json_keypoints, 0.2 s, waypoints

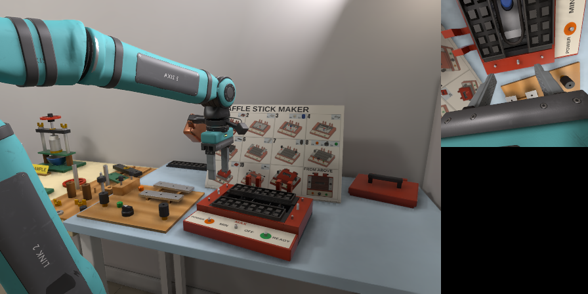R 397 -192 110, -1 0 -100, -95 32 1, 70. Camera -349 -310 368, 96 14 -24, 14 -99 -2
{"arm": {"points": [398.1, -191.3, 229.9, 439.9, -206.3, 109.7, 354.6, -177.0, 110.2]}}

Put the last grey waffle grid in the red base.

{"arm": {"points": [457.9, -145.0, 229.8, 500.7, -158.6, 109.7, 414.9, -130.6, 109.9]}}
